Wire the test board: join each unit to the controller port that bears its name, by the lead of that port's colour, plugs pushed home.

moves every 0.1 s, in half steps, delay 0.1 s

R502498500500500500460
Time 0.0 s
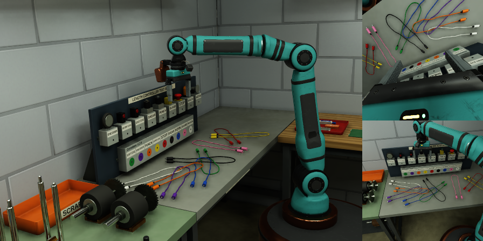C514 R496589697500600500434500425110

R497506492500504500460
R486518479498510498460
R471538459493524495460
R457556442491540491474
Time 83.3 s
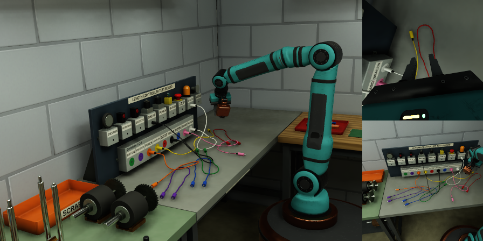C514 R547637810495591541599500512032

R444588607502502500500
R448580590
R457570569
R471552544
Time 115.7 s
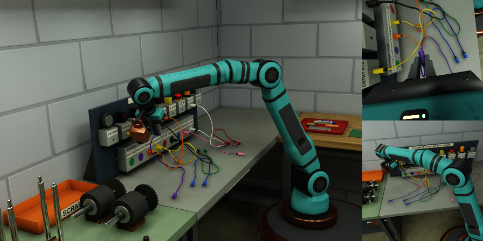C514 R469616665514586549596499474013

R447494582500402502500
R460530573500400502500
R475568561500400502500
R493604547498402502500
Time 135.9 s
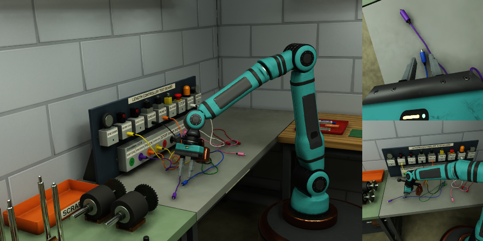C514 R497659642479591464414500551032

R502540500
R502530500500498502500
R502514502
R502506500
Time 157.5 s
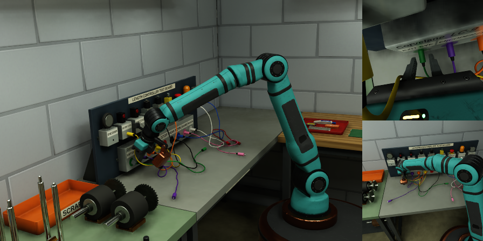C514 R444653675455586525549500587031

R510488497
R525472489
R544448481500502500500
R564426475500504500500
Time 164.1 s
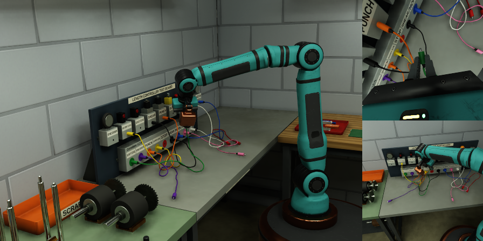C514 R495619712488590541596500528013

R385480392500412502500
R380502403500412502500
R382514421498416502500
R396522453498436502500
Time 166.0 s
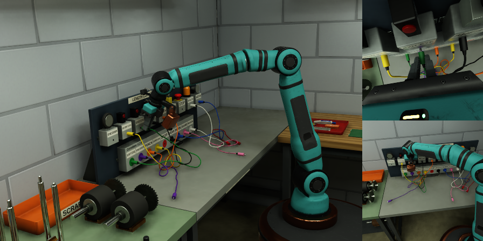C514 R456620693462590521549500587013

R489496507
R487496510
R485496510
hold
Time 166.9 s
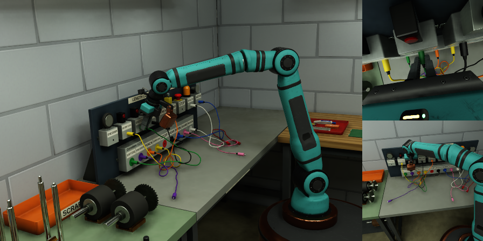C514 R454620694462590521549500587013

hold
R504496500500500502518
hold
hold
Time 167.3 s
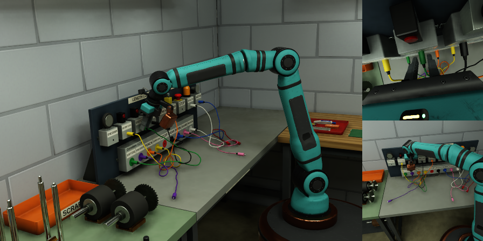C514 R454620694462590521549500587031

hold
R510488501500506500500
R526474499500518500500
R549464505500538500500
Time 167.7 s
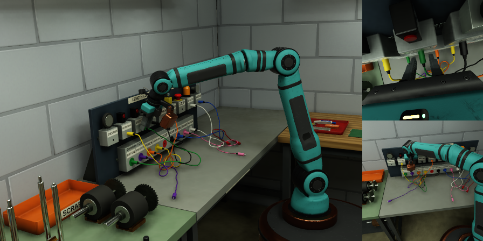C514 R455619694462590522550500587031

R570466518500560502500
R583476537500580502500
R590490552502592500500
R594500564502598500500
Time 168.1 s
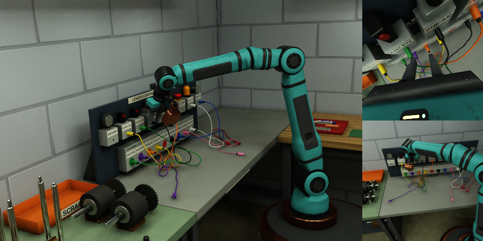C514 R466615697472590534578501563031

R600504569502602500500
R607504575502602500500
R611504574502602500500
R615502574502602498500
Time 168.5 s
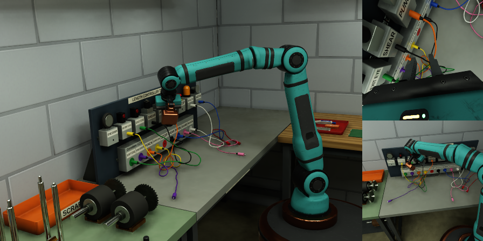C514 R483615709496589545600501507031

R617500571502602498500
R616498570502602498500
R614500564502602498500
R607502558502602498500
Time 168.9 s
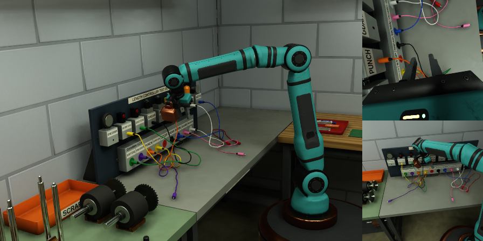C514 R505616723526589538581501442031

R600502551502602498500
R594506546500600496500
R585508541500600496500
R579508538500600498500
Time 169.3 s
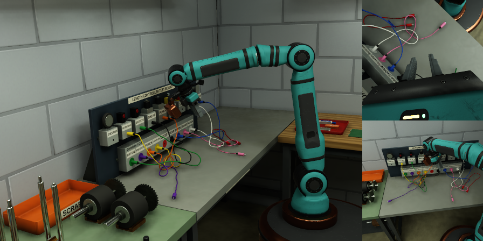C514 R520617730543588519540500408031

R574508536500602498500
R572508536500602498500
R569508539500600498500
R565508541500600498500
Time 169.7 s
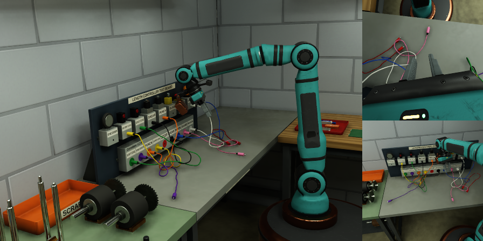C514 R534619737546588487472500404031

R563508545500600498500
R563506555500600498500
R564504571500600498500
R564510587500590498500
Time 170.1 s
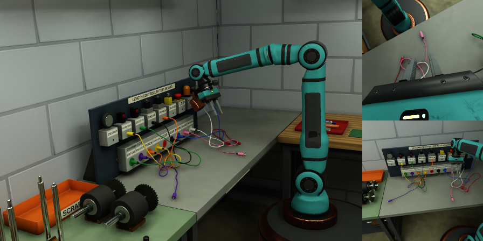C514 R543621745534587464427500432031

R562528604500574500500
R551558599500550500500
R537600580500530500500
R522628552
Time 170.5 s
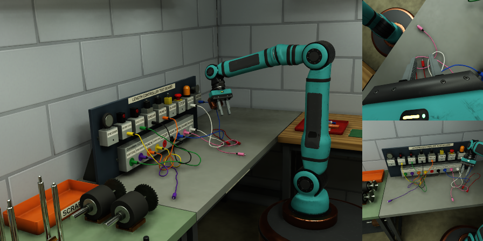C514 R554629763515586452404500471031

R511642529
R506628513
R505604506
R502570502
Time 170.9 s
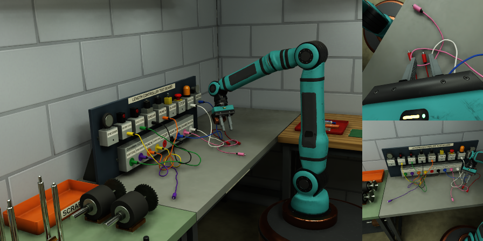C514 R556650767515586451404500472031

R502544500
R502522500
hold
hold
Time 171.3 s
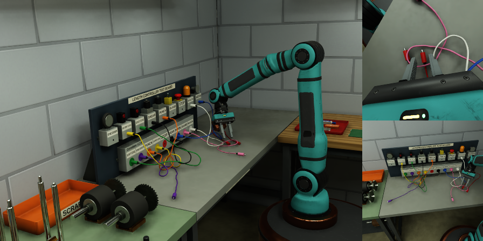C514 R556659767515586452404500471031

hold
hold
hold
hold
hold
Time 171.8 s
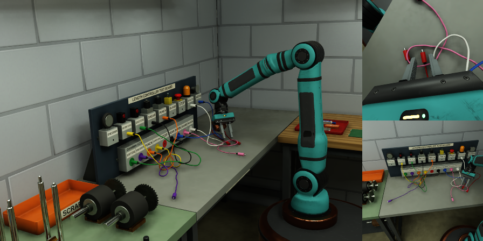C514 R556659767515587452404500471031

R503502490500500500488
R504504483
R504504483
R503502490
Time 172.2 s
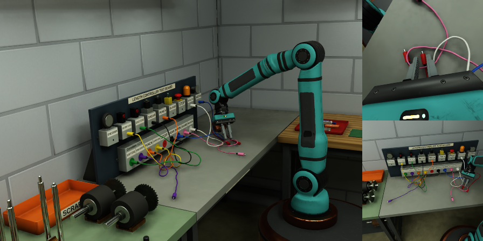C514 R556659766515587452404500471019

R502512496
R502522498
R502528500
R502524500
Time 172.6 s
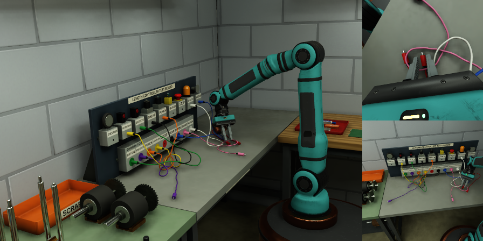C514 R556662765515587452404500471019

R502516500
R500508500
R497502510
R494498519
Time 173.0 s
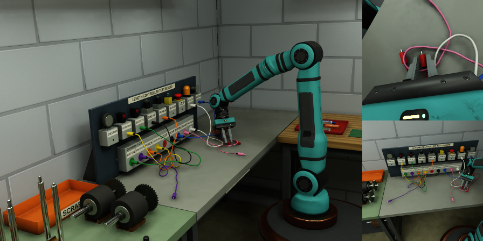C514 R556665765515587452404500471019

R496498519
hold
hold
hold
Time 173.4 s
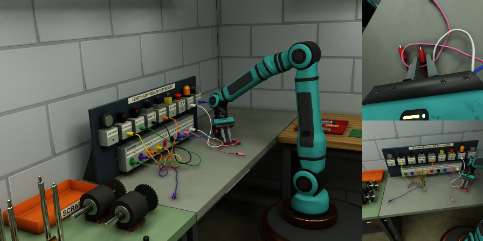C514 R556665768515586452404500471019

R500498500500500500490
R500498500500500500490
R500498500500500500491
R502498498500500500493
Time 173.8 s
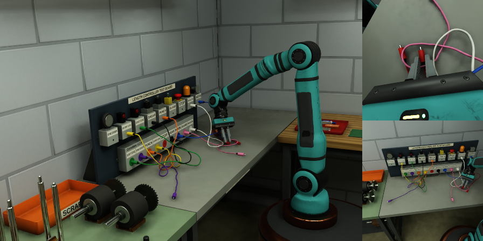C514 R555665768515586452404500471014

R502498498500500500493
R502498498500500500493
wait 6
R502490496
R505482491
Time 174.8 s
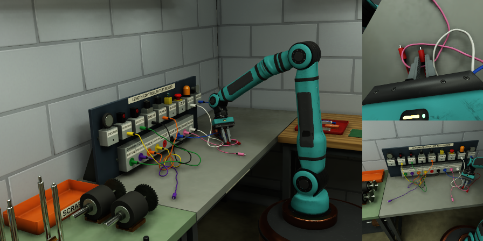C514 R555665768515586452404500471013

R514478478
R524480465
R531492454
R531502454
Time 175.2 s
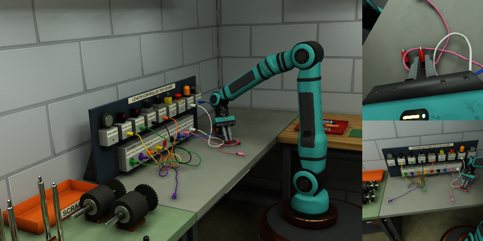C514 R558662764515586452404500471013

R524512465
R514514480
R505512491
hold
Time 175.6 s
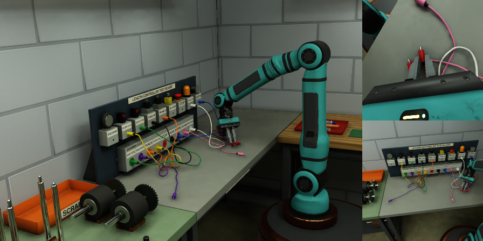C514 R562664759515586452404500471013

hold
R502500500
hold
hold
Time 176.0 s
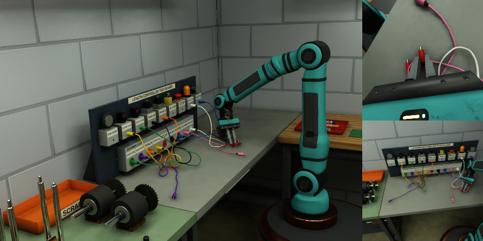C514 R561664758515586452404500471013

R502500500500500500510
R502500500500500500507
hold
hold
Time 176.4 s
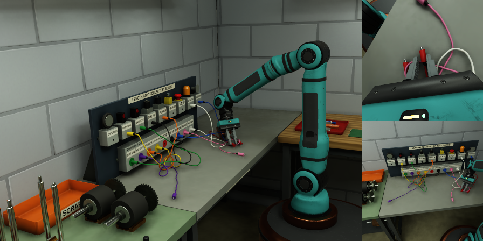C514 R561665758515586452404500472020

R502488498502500500506
R502470498
R502460498500500502506
R502462500
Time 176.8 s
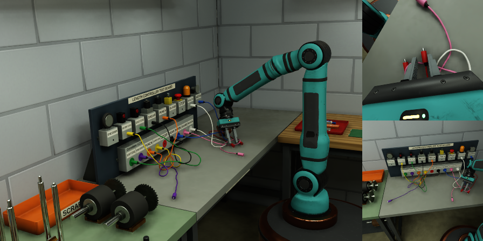C514 R562662758515587452404501472032

R502474500
hold
hold
hold
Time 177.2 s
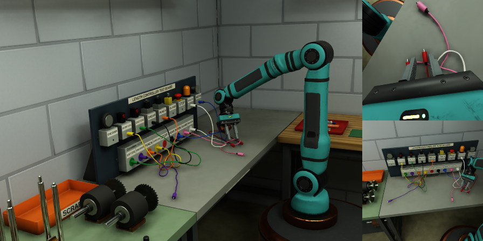C514 R562658758514587452404500472032

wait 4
R499502488500506500488
R498508480500510498500
R498508480
R499506488
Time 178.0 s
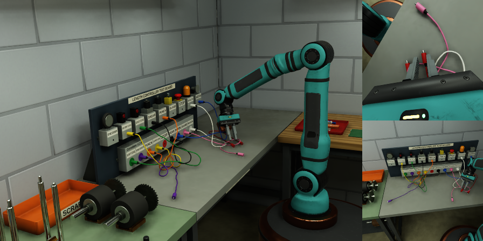C514 R561659757513586451403500474020

R500512496500502500500
R502522498
R502528500
R502524500
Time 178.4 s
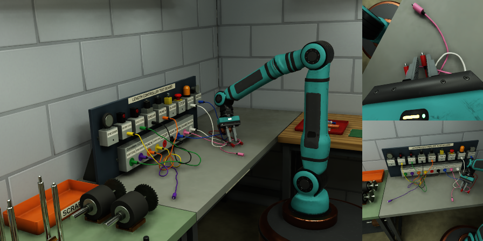C514 R561661756513586451403501476020

R500516500
hold
R499502510
R496500519
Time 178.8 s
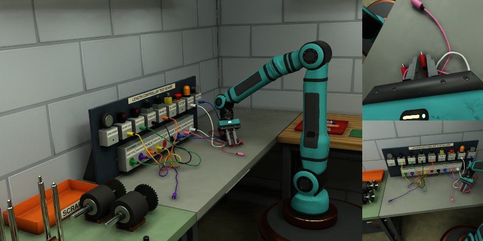C514 R561665756512586451403501476020

R496498519
R499498510
hold
R502498500
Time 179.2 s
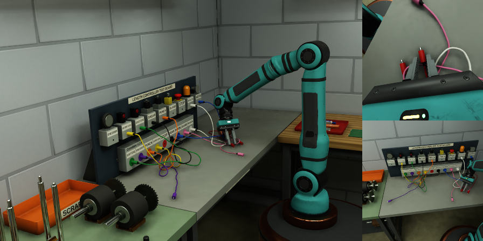C514 R560665759512586451403501476020

R500498500502500500480
hold
hold
R502498498
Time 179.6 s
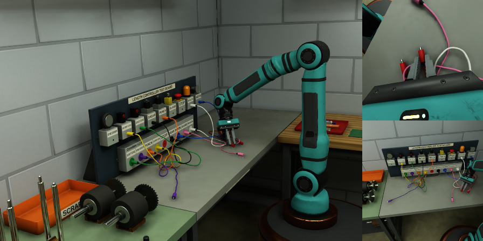C514 R560665759513587452403501476014

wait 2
R502490498
R505482493
R514478480
R524480463
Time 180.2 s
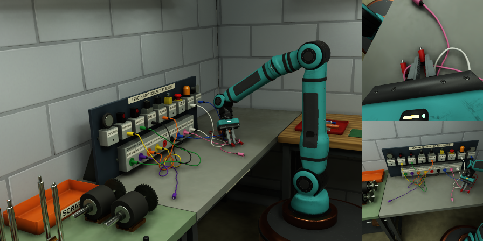C514 R560664758513587452403501476013

R529492452
R531502452
R522512465
R514514480
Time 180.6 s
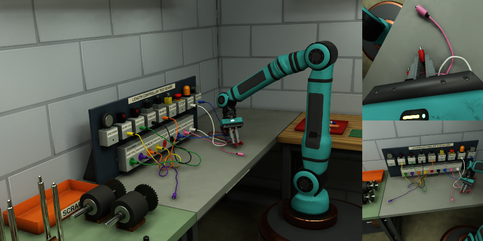C514 R565662751513587452403501476013

R505512491498500500500
R502508498
hold
hold
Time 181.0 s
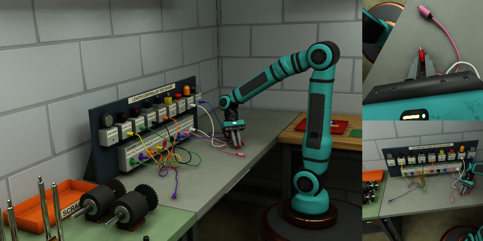C514 R566664749512586451403501476013

hold
R502498498500500500510
R502498498500500500506
R502494498
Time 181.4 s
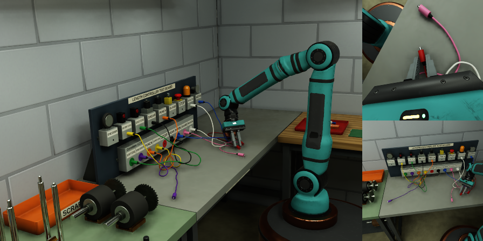C514 R566665749512586451403501476023

R502480500
R500464500500500502512
R502460500
R502466498
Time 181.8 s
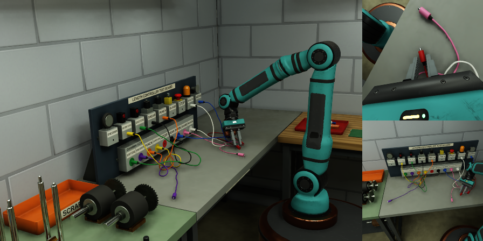C514 R566661749512587451403500476031

R502480498
hold
hold
hold
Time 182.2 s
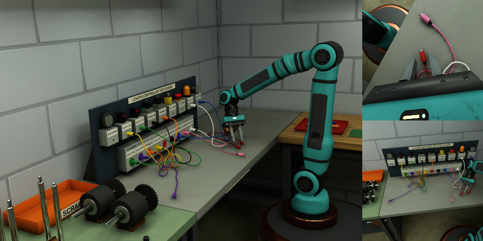C514 R566658749512587451403500476031

hold
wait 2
R505504489500496500488
R508510481500492500500
R508510481500492500500
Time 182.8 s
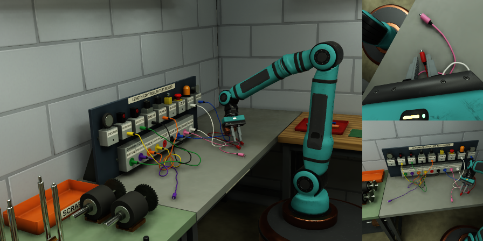C514 R567659748513587452403500474019

R507506487
R504512496500498500500
R502522498
R500528500
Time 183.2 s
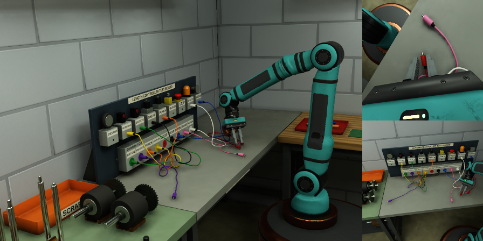C514 R567661746514587452404500472019

R500524500
R502514500
R502506500
R499502510
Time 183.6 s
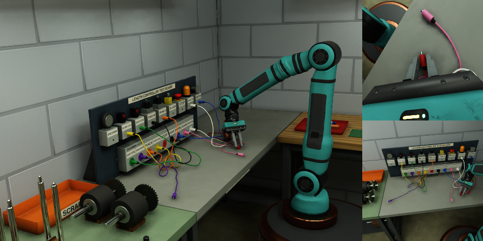C514 R567665746514586452404500472019

R496500519
R496500519
R497498510
hold
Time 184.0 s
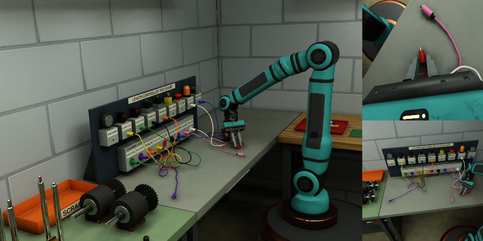C514 R566665749514586452404500472019

hold
R502498500500500500480
hold
hold
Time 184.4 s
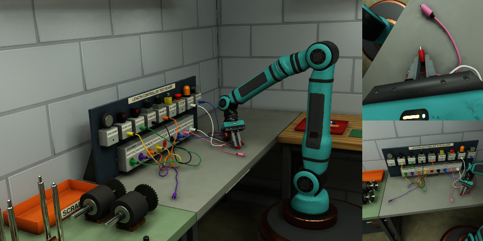C514 R566665749514587452404500472013

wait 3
R502490496
R505482491
R514478478
R524480465
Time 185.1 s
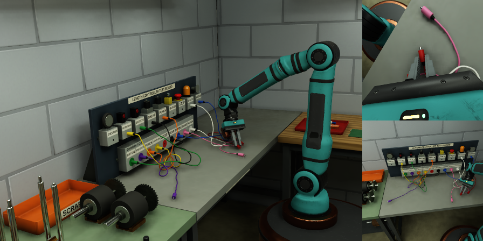C514 R567663748514587452404500472013

R531492454
R531502454
R522512465
R514514480
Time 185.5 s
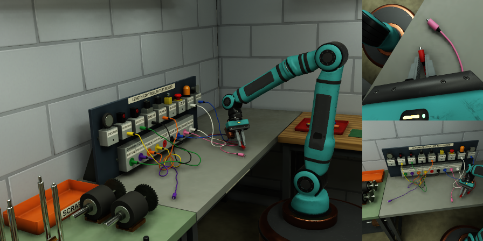C514 R571662741514587452404500472013

R507512491
R504506498
hold
hold
